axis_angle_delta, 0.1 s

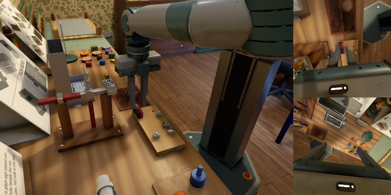R 443 -444 347, 0 0 -100, 0 -100 0, 128. L 491 -74 66, 0 0 -100, -96 29 0, 26. Base. Camera 843 357 452, -56 -62 -55, -75 66 3

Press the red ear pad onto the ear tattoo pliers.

right position: 0.0 0.0 0.0; rotation: 0.85 0.52 -0.08 0.1
left position: 0.0 0.0 -0.2; rotation: -0.74 -0.67 -0.02 0.1
base: 0.0 0.0 0.0
